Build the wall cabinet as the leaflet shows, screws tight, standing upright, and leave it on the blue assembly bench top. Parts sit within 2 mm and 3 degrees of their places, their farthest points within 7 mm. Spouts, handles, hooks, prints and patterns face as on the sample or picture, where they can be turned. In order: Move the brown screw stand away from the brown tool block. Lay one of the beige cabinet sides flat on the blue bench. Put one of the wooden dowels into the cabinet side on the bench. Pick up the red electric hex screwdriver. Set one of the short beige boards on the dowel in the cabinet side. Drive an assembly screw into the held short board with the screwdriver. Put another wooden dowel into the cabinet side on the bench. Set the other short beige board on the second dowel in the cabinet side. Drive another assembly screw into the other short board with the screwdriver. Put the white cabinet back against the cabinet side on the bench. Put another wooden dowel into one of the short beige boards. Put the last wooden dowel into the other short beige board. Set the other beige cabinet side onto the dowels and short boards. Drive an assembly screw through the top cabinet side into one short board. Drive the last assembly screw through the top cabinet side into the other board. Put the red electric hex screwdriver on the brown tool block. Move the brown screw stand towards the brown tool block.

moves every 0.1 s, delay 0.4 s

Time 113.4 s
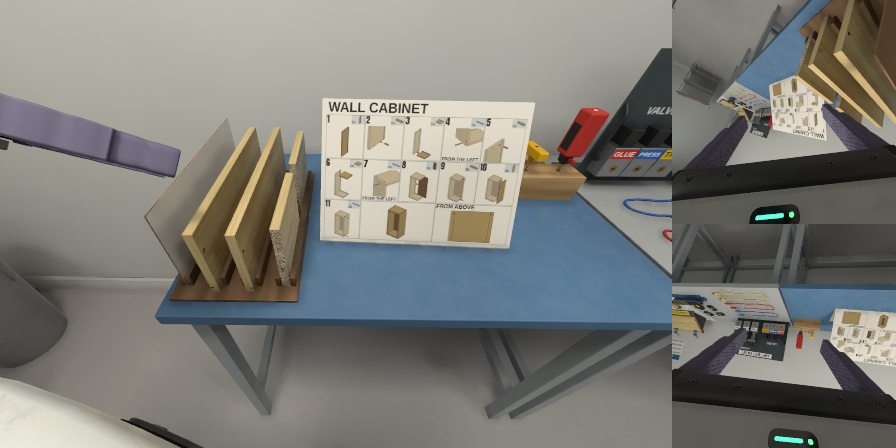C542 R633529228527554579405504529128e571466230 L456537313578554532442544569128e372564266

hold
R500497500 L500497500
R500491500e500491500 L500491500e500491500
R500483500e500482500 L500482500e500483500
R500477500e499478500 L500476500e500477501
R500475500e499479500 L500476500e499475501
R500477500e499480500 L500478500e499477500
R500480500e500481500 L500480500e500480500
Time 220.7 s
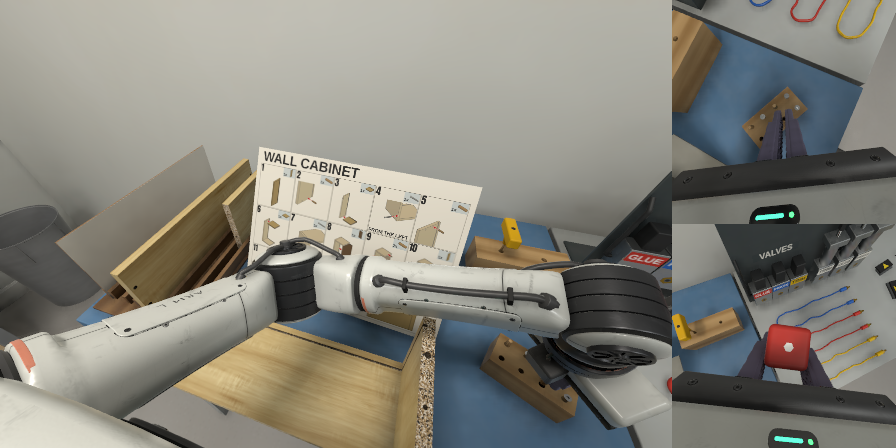C542 R634561292537587532565500424042e633528204 L581608284541590511526500403006e486570300

L457458508500505501500e468460527
L456461508500506501500e462460524
L454469508499506501500e457470519
L451478509499506501500e450476515
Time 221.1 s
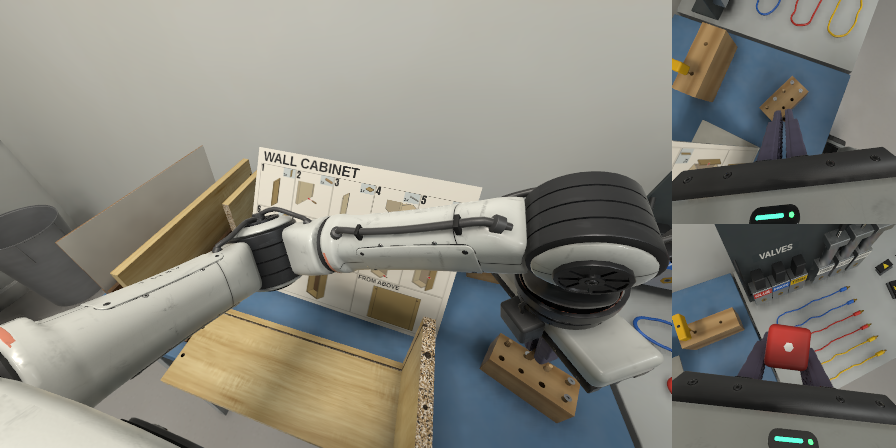C542 R634561292537587533565500424042e633528204 L567589287542590508520500402006e478563308

L448489510499506501500e447490510
L445499510499506501500e445505504
L443508510500507501500
L443513510500507501500
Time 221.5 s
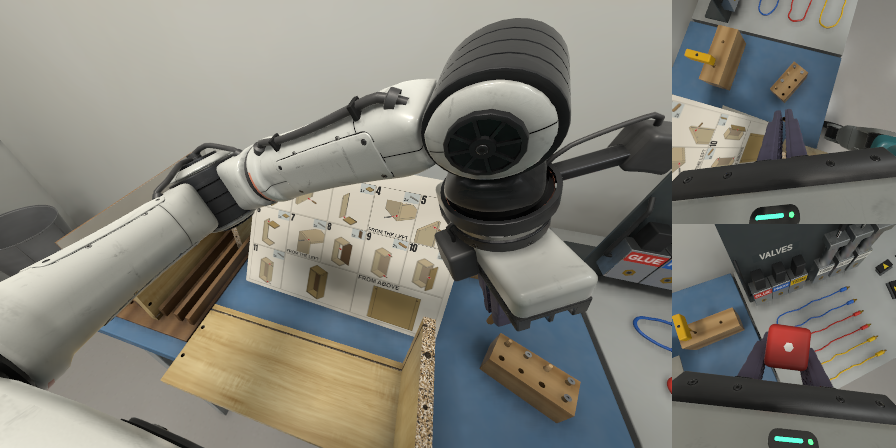C542 R634560292537587533565500424042e633528204 L547572290542590505512500401006e461548319

L444517510499507501500
L444520510499507501500
L444523510500506501500
L445525510500506500500
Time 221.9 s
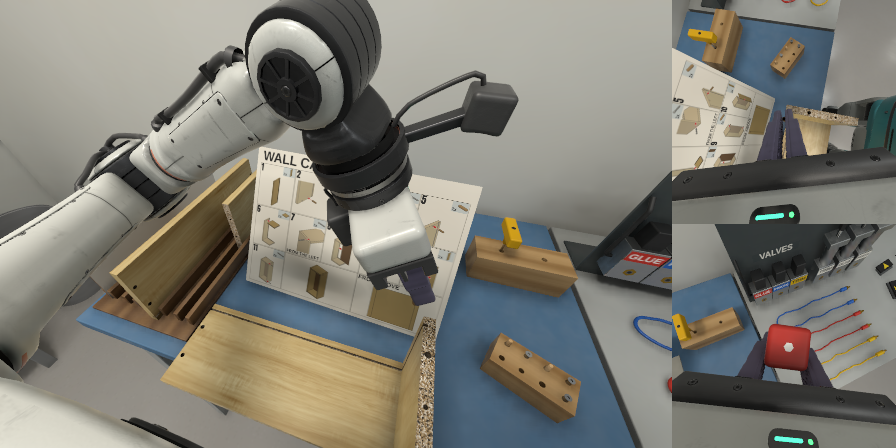C542 R634560292537587533565500424042e633528204 L524571295543590501502500400006e436548321

L446525510500506500500
L446526510500507501500
L446526510500507501500
L446525510500506501500
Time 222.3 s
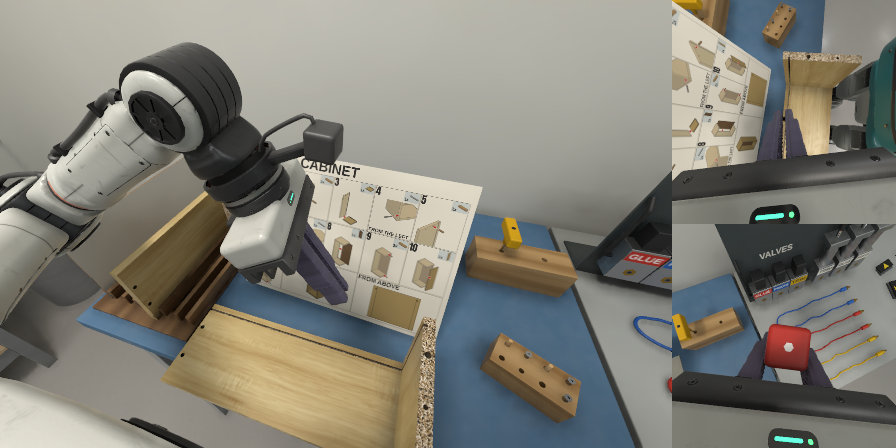C542 R634560292537587533565500424042e633528204 L499579299542591496492500400006e406556310

L445525510501506501500
L445525510501507500500
L446525510500507500500
L448525510501506501500
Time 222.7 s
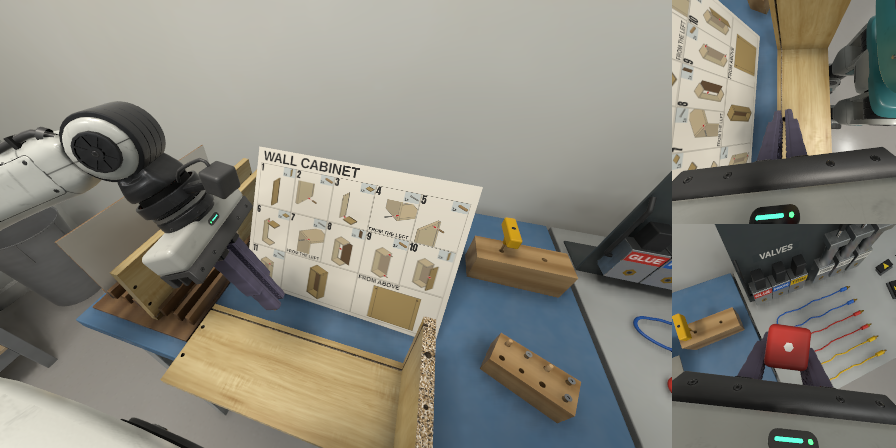C542 R634560292537587533565500424042e633528204 L475591304542590491482499402006e378550287

L457527508501505501500
L469527505501504501500
L484524502
L495519501500501501500
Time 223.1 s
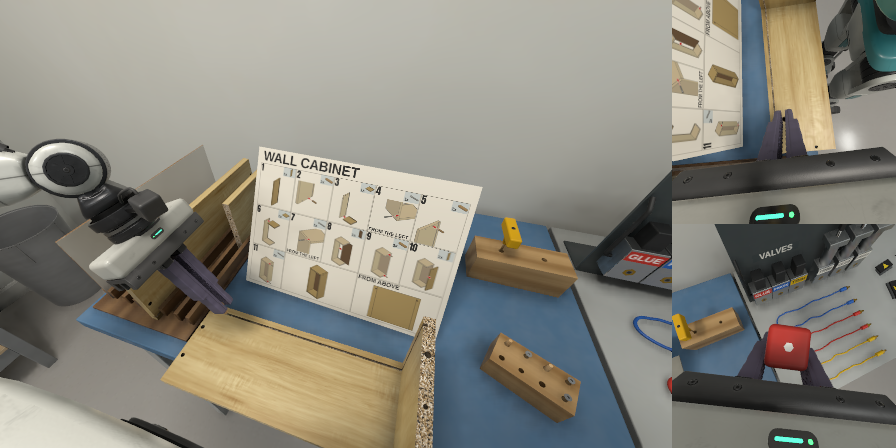C542 R634560292537587533565500424042e633528204 L451602308541590487472499404006e368528267

L500511500
hold
hold
hold
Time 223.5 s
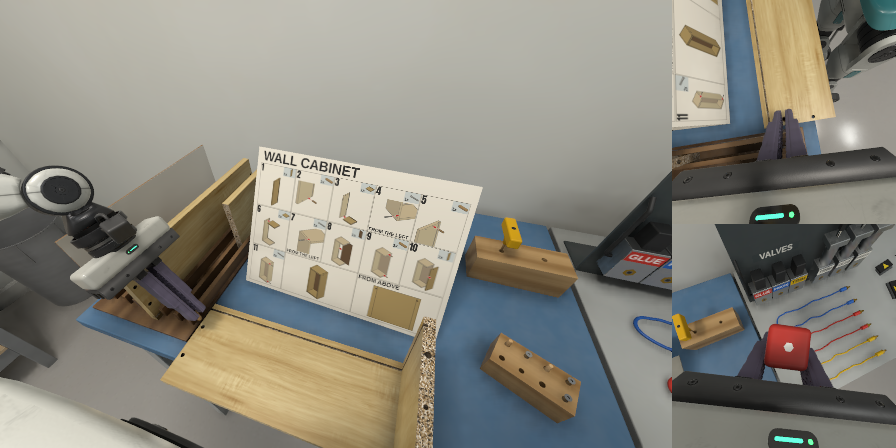C542 R634560292537587532565500424042e633528204 L437613310540591486467500406006e368524264

L499502499
L499505499
L499506499
L500505499
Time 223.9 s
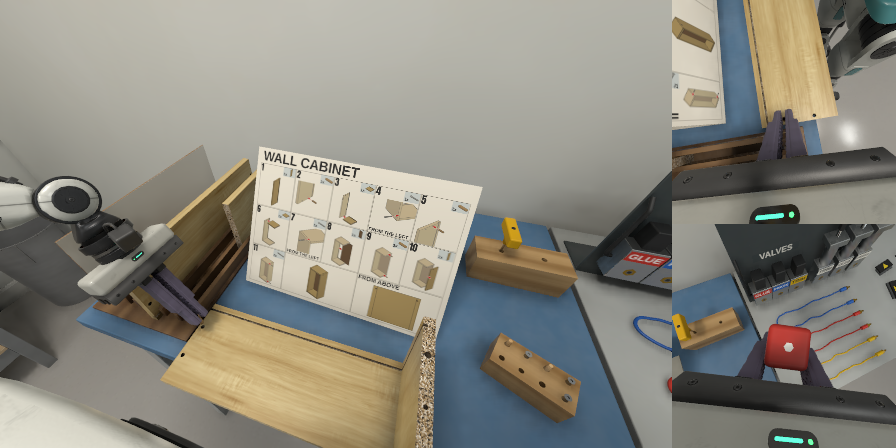C542 R634560292538587532565500424042e633528204 L437616311540591486467500406006e368526265

L500505500
L500506500
L500505500
L500505500
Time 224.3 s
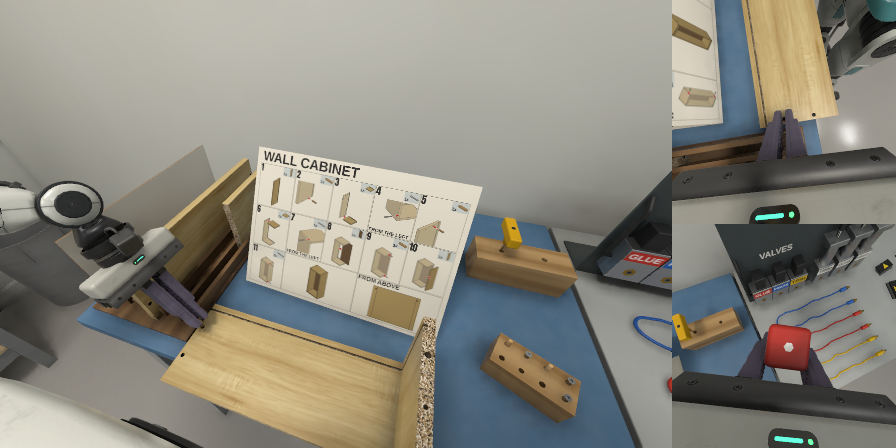C542 R634560292538587532565500424042e633528204 L437618310540591485467499406006e368526265

hold
hold
hold
L500501500500500500510
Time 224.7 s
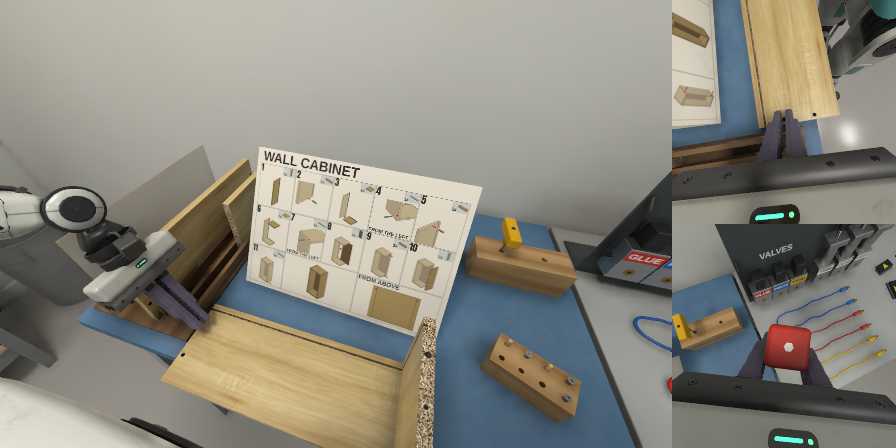C542 R634560292538587532565500424042e633528204 L437620310540591485467499406006e368527266

L500500500500500500509
hold
L500500500501500501500
L499498500502500504500
L498496500503500508500
L498495500504500513500
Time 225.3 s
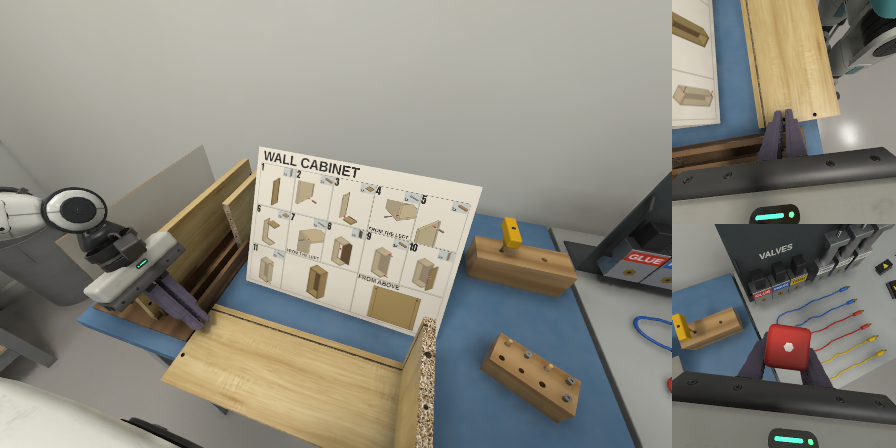C542 R634560292538587532565500424042e633528204 L437620310540591485467499406008e368527266

L498493500506500517500
L498493501506500516500
L497495502504500511485
L498498501502500505500
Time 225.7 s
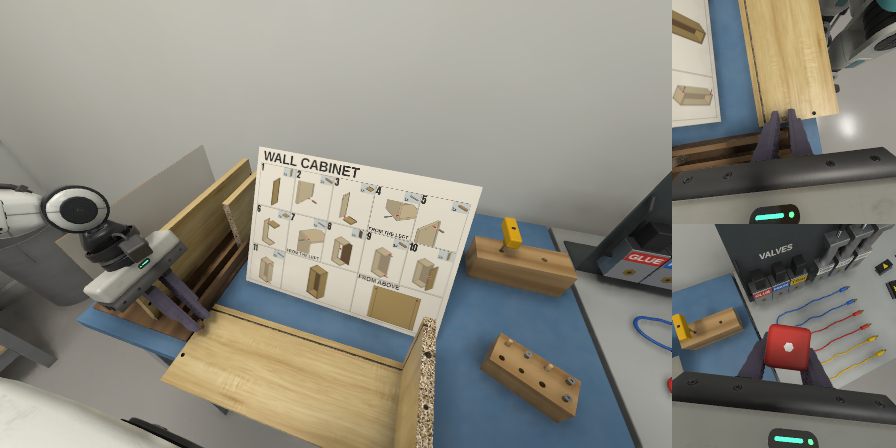C542 R634560292538587532565500424042e633528204 L437619310531594489467500406015e368527266

hold
hold
hold
hold
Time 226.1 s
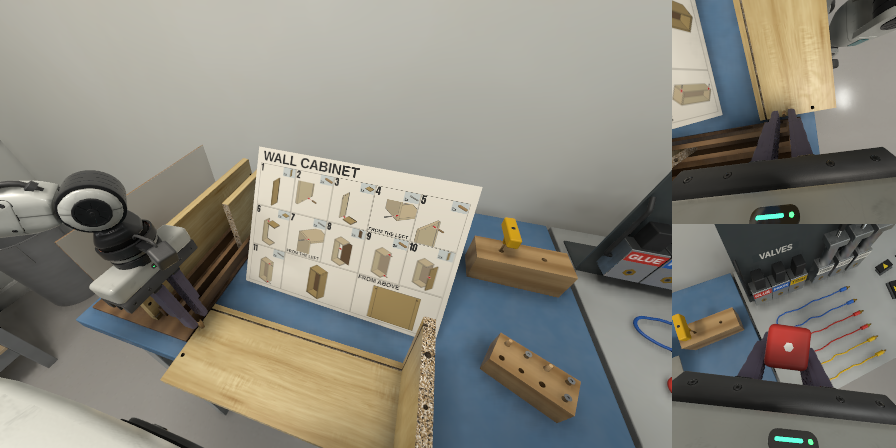C542 R634560292538587532565500424042e633528204 L436616311512599496467500406015e369531270

L500501500
L500505500
L500509500
L500510500
L500511499
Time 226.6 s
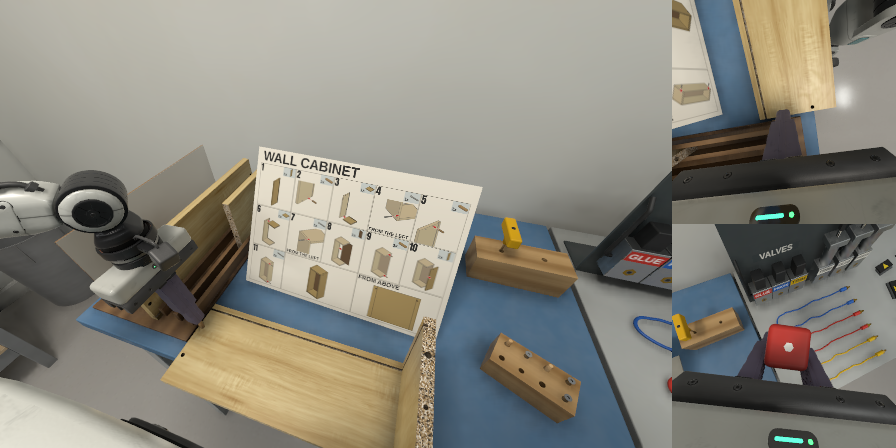C542 R634560292538587532565500424042e633528204 L436616311512599496467500406000e369532270

L500515499
L500516499
L500516499
hold
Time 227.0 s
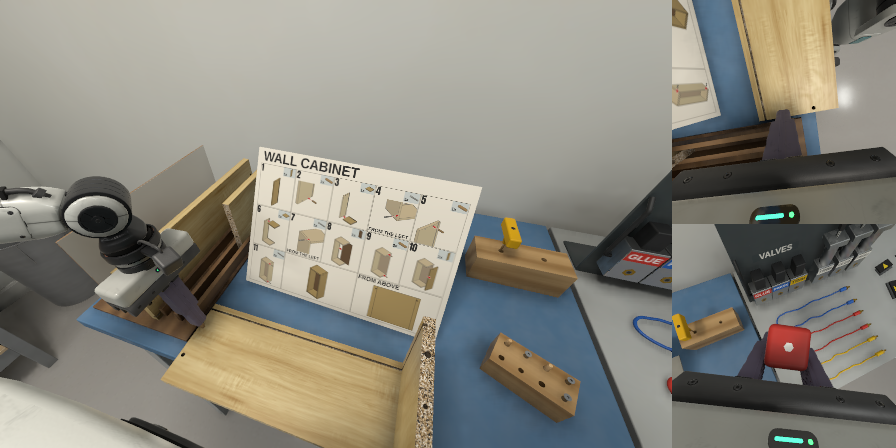C542 R634560292537587533565500424042e633528204 L436619311512599497467501406000e369533271

hold
R490501503 L499508499
R480503504499499500500 L499500499
R465507504498498501500 L499492499
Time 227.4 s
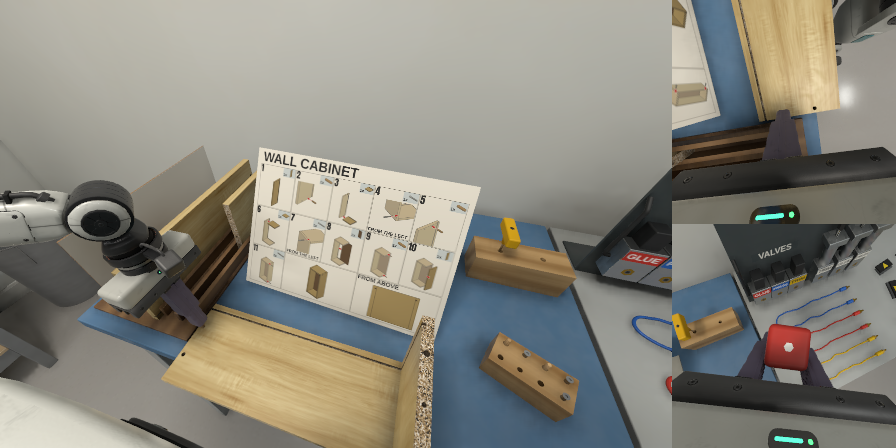C542 R634561292537587533565501424042e632528205 L435620312511599497467501406000e369533271

R452510504498497502500 L500484500500500500536
R445513504499496502500 L500477503500499500500
R442515505498496503500 L499473509501497499500
R442514505498497503500e492489535 L499470526503493499500
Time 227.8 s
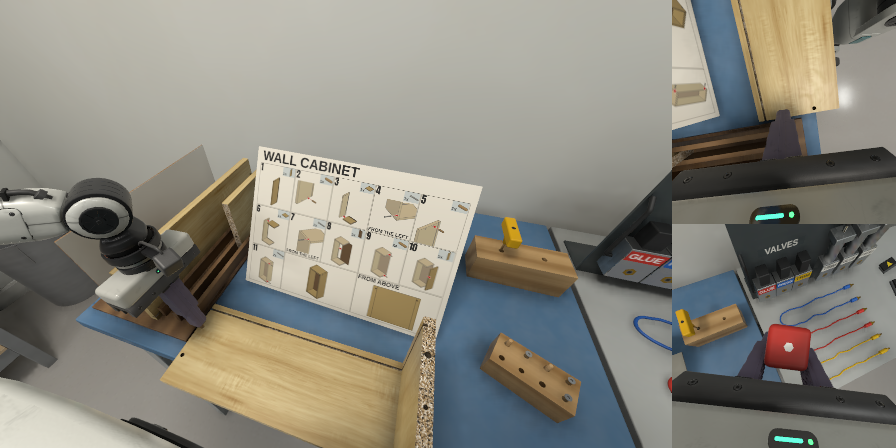C543 R629562293537587532566500425042e633527205 L436619311512599496467500406000e369533270

R443515505498497502500e490488537 L498468541504488498500
R449517505498497502500e488492536 L498468548505486497500
R458519503498497502500 L498467550506485498500
R476519502 L498468550505484498500
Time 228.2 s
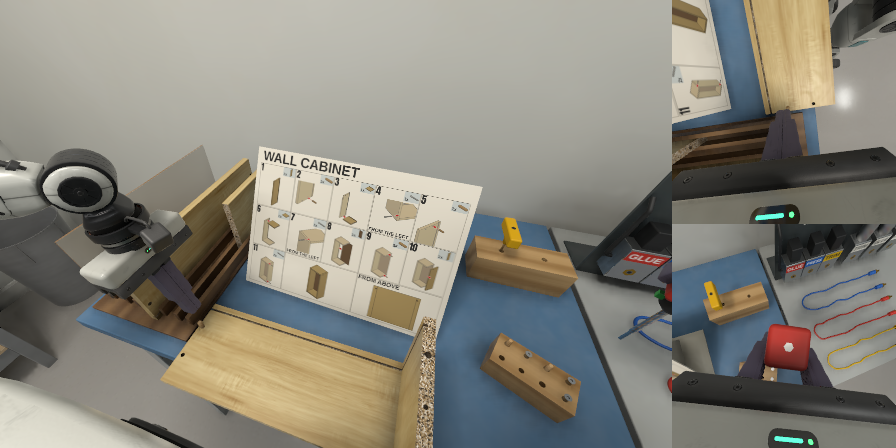C542 R604568295532589531570500428042e631525217 L435608314512599498470502405010e369530269

R491517501 L498469551504483497500e519528532
R499510500 L498472552504482497500
R501503500 L499476552503481498500
L501482552502479498500e530506536
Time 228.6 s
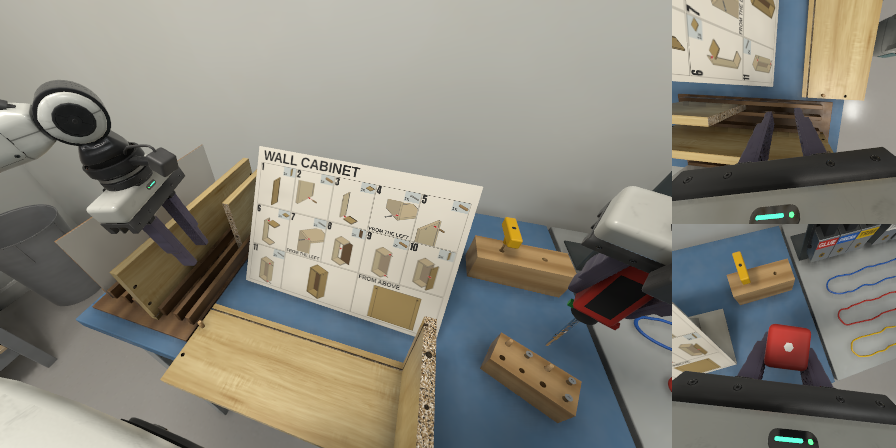C542 R584576296530591530572499431042e626521233 L435593335515598508492510401036e371540276

L502485552501477498500e530498533
L504489550499475498500e534496533
L507494548497474498500e538494532
L509496544496473499500
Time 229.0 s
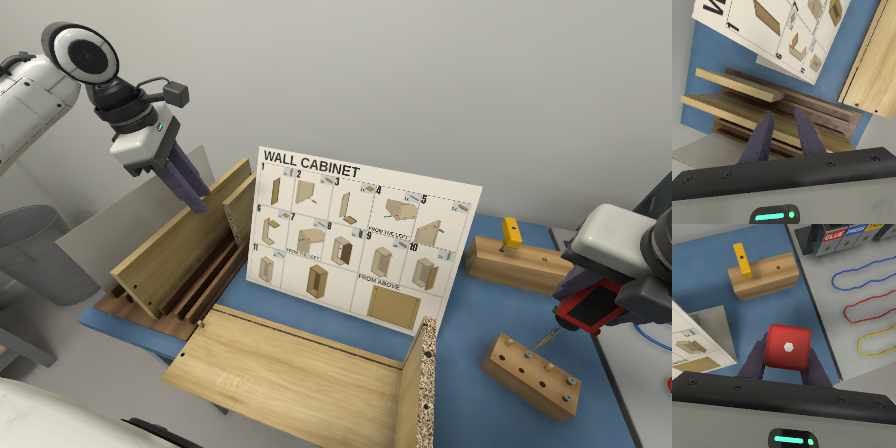C542 R583580297529591530573500431042e626523235 L434582358517597516520513403036e382551292

L512497538495472500500
L515498530494472501500
L518499522492472502500
L520498513491472504500
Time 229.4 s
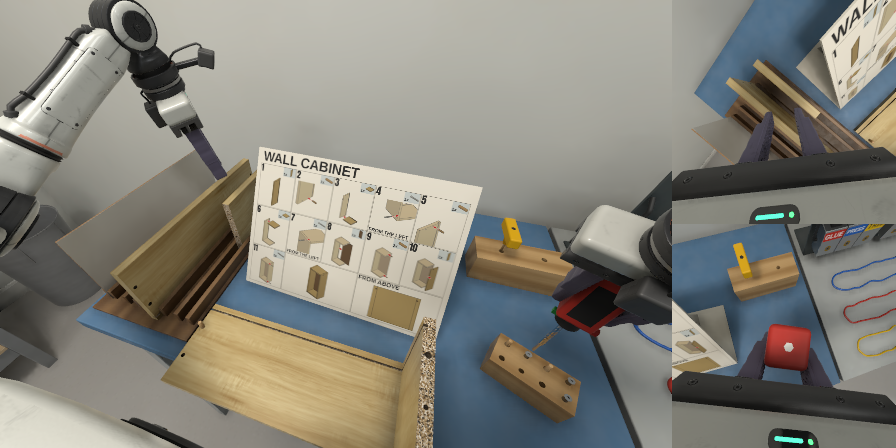C542 R583580297529591530573500431042e626523235 L437577379514598517555507417036e398550307

L520500505491473505500
L514510500493480504500
L507519499496489502500
L502516500499495501500
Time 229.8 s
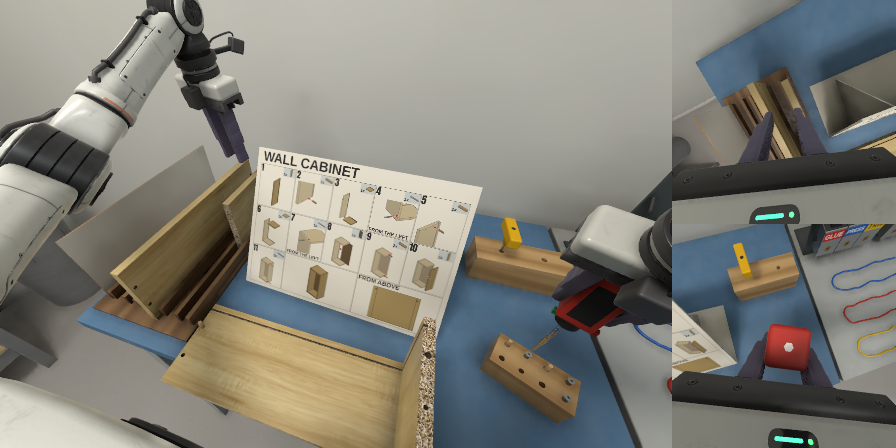C542 R583581297529591530573500431042e626523235 L444576391507599509585499447036e418542318

hold
R500499499
hold
hold
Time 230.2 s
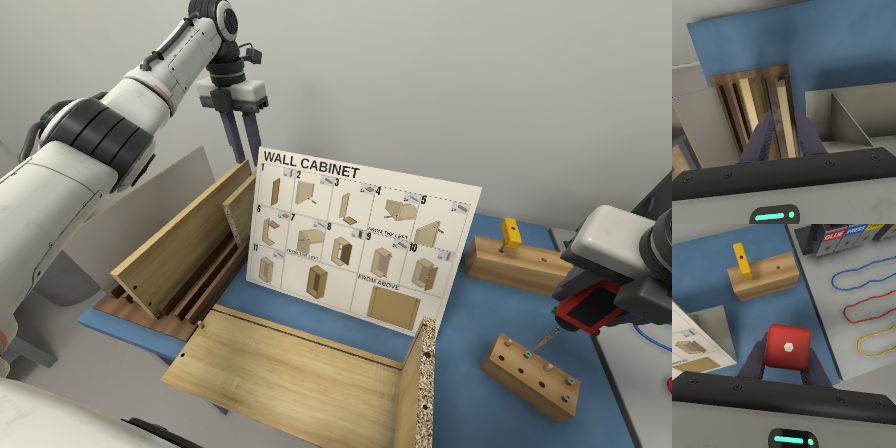C542 R583581297529591530573500431042e626523235 L449581391500600500595499470036e433536321

hold
R499502499 L500509500
R499505499 L500520500
R499507499 L500531500500501500500
R499506499 L500537499
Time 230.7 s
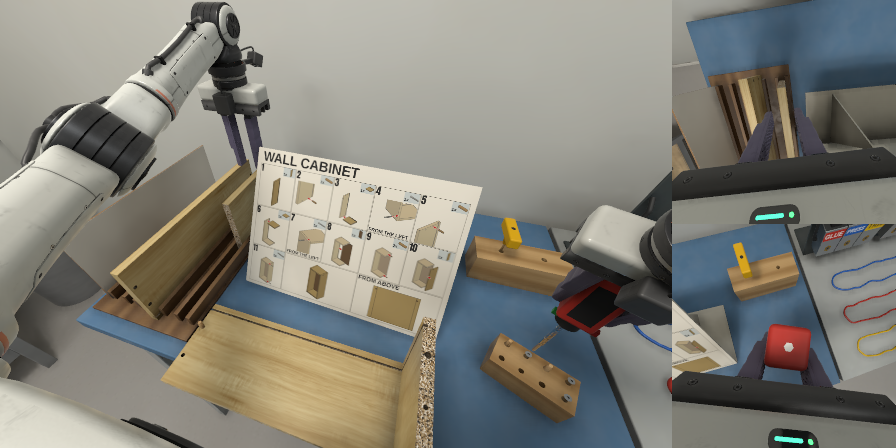C542 R583581296529591530573500431042e626523234 L450582391500600500596500471036e433537321

R499505499 L500540499
R499504499 L500540499500500500500
R500504499 L500540500
R500506499 L500539500
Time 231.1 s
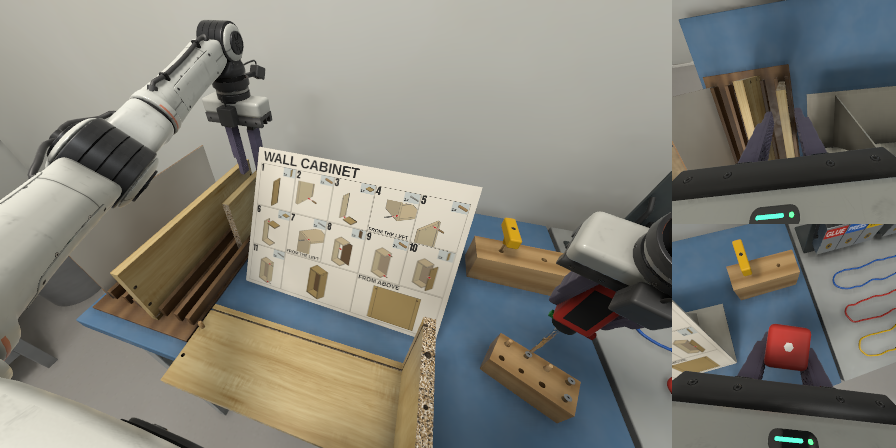C542 R583583296529591530573500431042e626524235 L450590391500600500595500470036e431543321

R501506500 L500533500
R501505501 L500524500
R500504500 L501513500
R499504500
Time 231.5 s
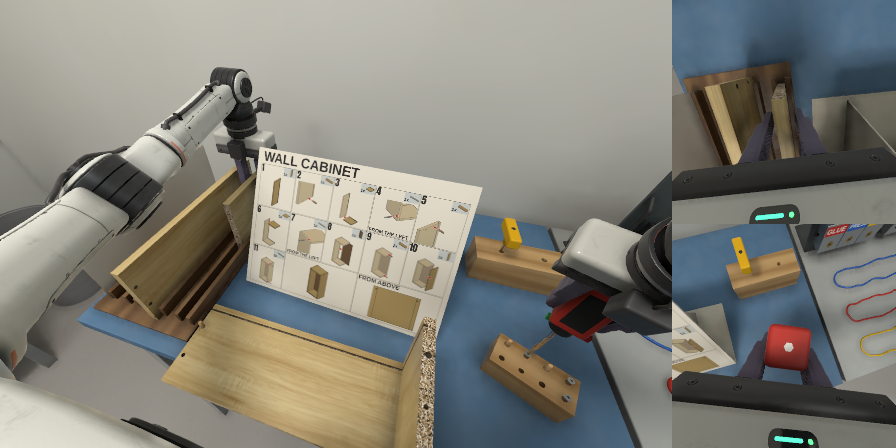C542 R583584296529590531573500431042e626525235 L450608391500600500595500470036e429553319

R499504499 L500500501
R499504498
R501504498
R502504498
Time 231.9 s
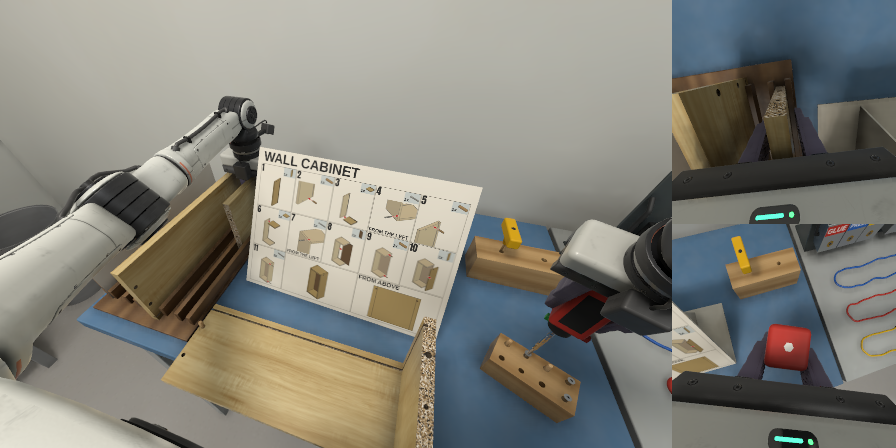C542 R583585296529591531573500431042e626525235 L450619390500600500595500470036e430558318

R503504499
R502504501
R501504502
R499504501
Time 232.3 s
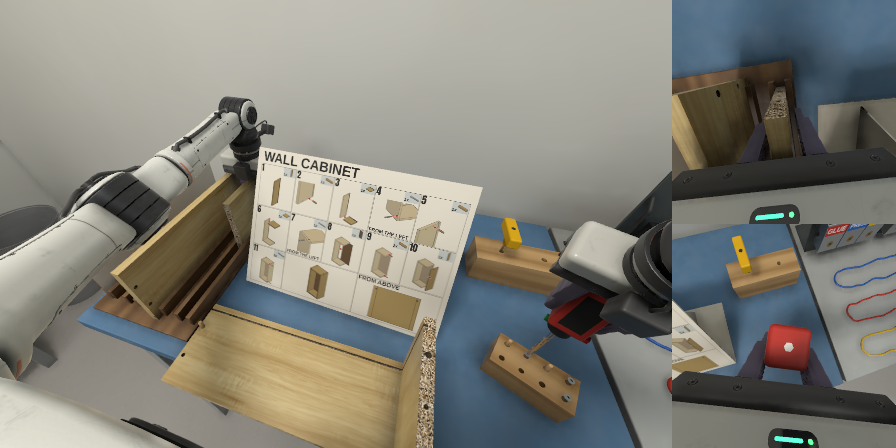C542 R582585296530590531573500431042e626525235 L450619391500600500595500470036e430558318

hold
R500504499 L500500500500500500464
hold
R500504499
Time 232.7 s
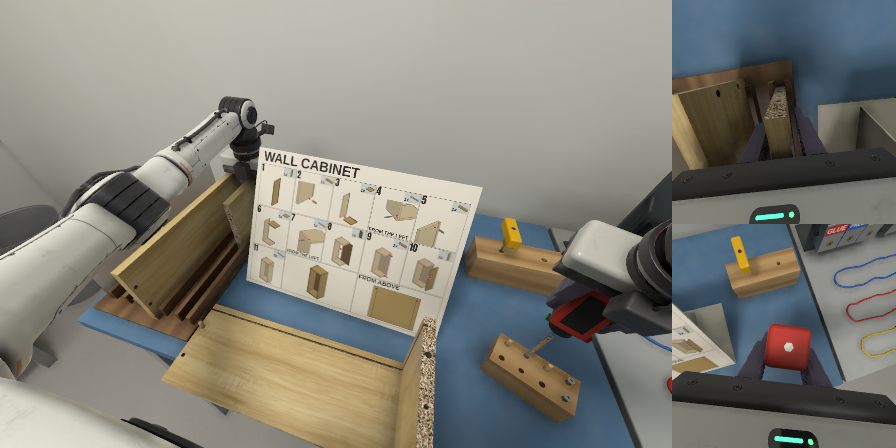C542 R583585296529591531573500431042e626525235 L450619391500600500595500470036e430558318

hold
hold
hold
R500503499 L501498500
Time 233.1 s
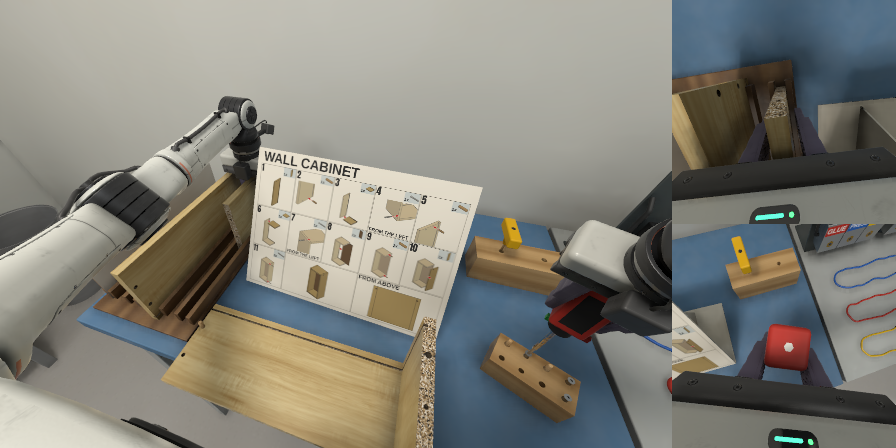C542 R583585296529590531573500431042e626525235 L450618391500600500595500470036e430558318

R500498499 L501485500
R501492499 L500467501
R501483500 L500449500e500472507
R500478500 L500438498
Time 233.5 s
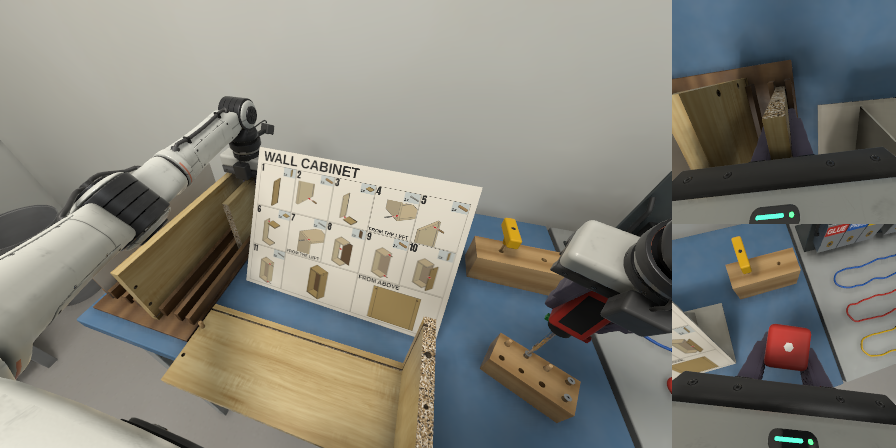C542 R583585296529590531573500431042e626525235 L450618391500600500595500470016e429558318

R499477500 L499435498
R500478499 L499440499
R500481500 L500454499
R501484500 L501470499
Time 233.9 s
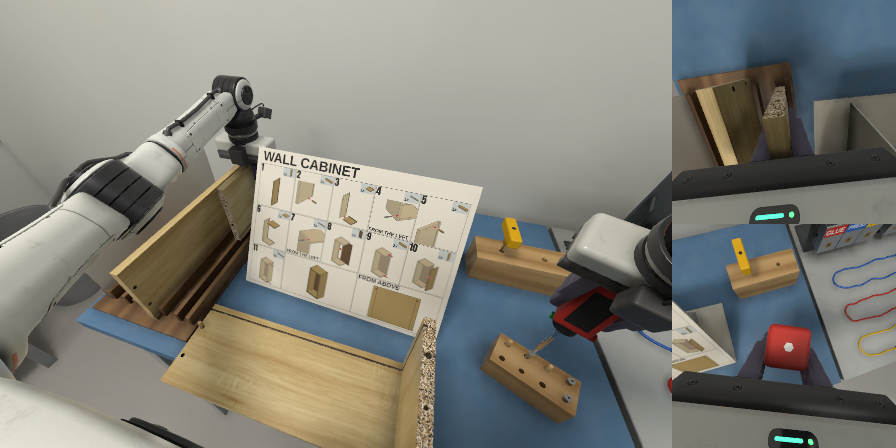C543 R583581296529591530573500431042e626524234 L450606391500600501595500470016e429552319

R505480500501500500500 L500486499
R513475499
R527475497501502499500
R539480496501503498500e509500473
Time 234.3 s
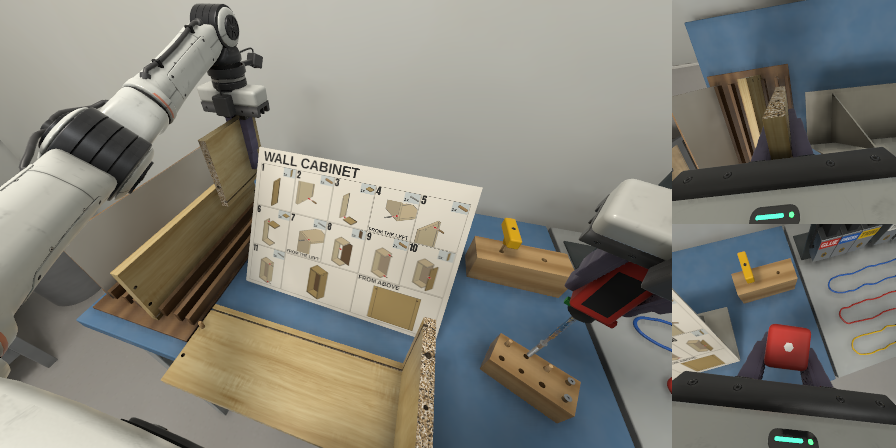C542 R583572296529591530573500431042e625520234 L450580390501600500595500470016e432537321

R549489496502503498500e511506466
R554496496502503498500
R555499496502503497500 L500499500499500501500
R554500496502503497500
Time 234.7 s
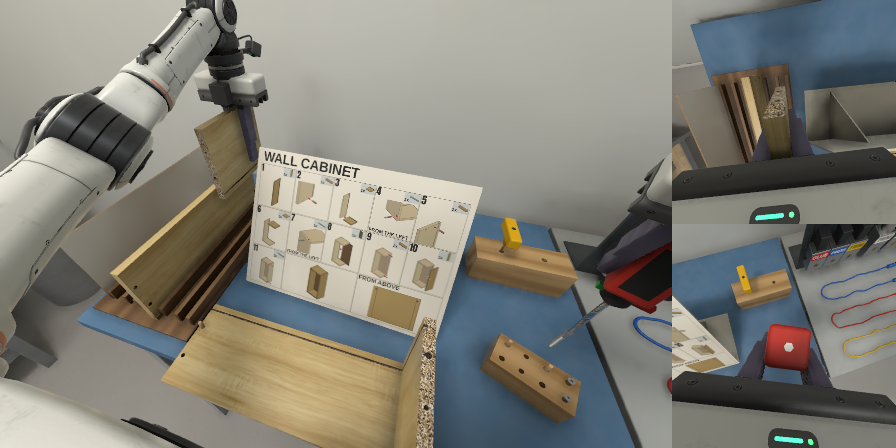C542 R589563295530590531572500431042e627518229 L450577390500600500595500470016e433535321

R552500496502503498500
R547500496502503498500
R535500497502502498500
R521499498
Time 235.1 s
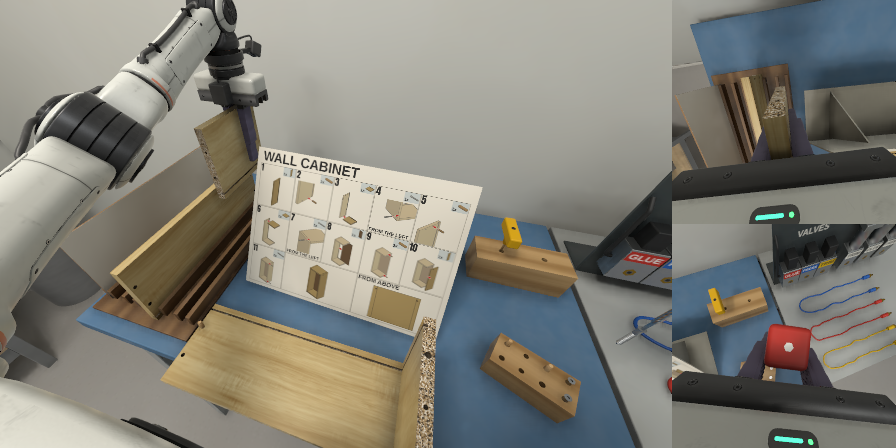C542 R612560294533589532569500427042e631523214 L450577390500600500595500470016e434534321

R509499500500501499500
hold
R499499500
hold
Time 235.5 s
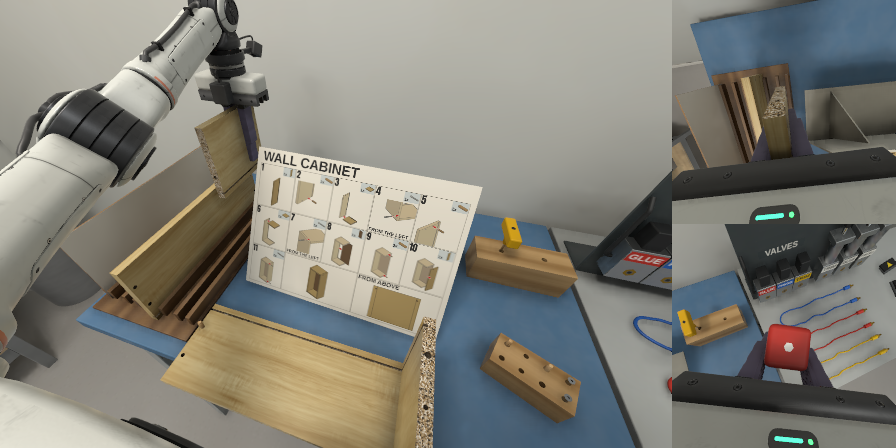C542 R632560292537587533566501425042e633528204 L450577390499600500595500470016e434534321

hold
hold
L500499499
R499498499 L500499498
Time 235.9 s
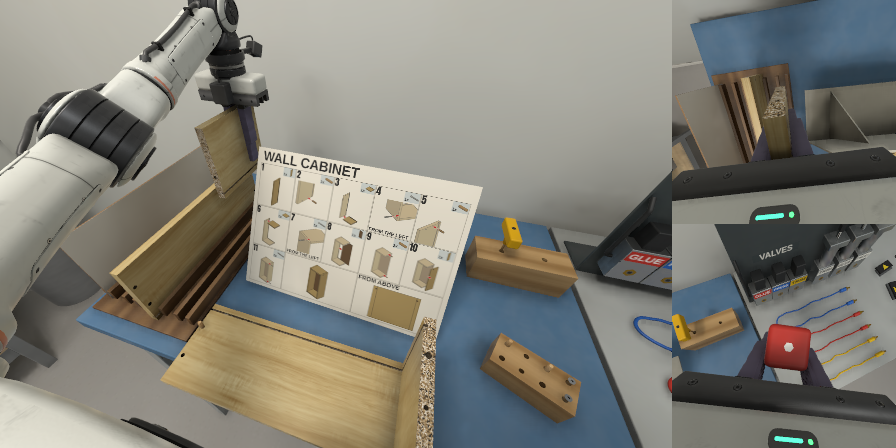C542 R635560292538587532565500424042e633528204 L450577390499600500595500470016e434534321

hold
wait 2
B497500499
B488500498
B477500495
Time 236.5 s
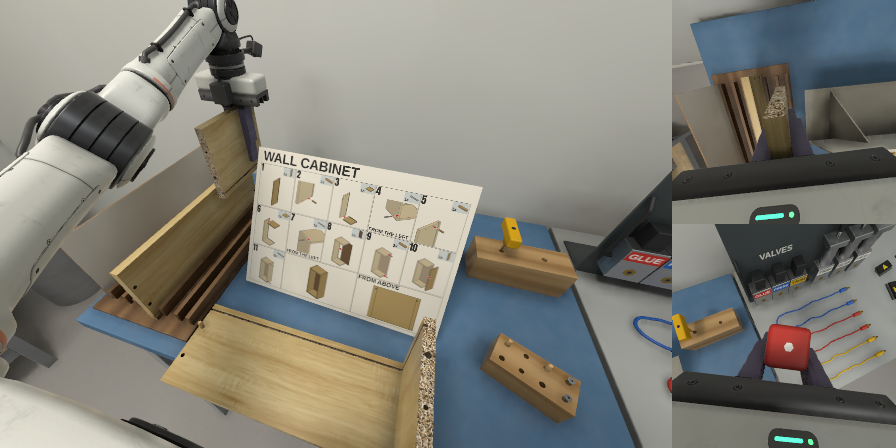C542 R635560292538587533565500424042e633528204 L450577390499600500595501470016e434534321

B465500492
R499498497 B455500490
B447501489
B441501488
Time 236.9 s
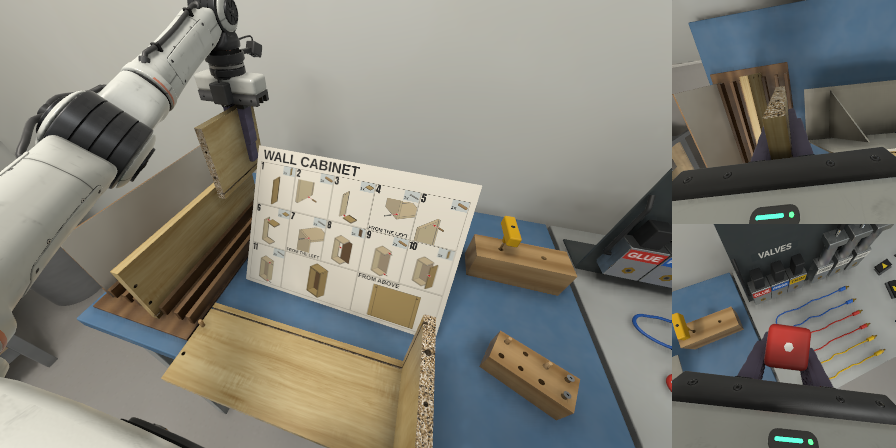C543 R635560292538587532565500424042e633528203 L450577390499600499595500470016e434534320

B438501486
B437501486
B438501486
B442500487
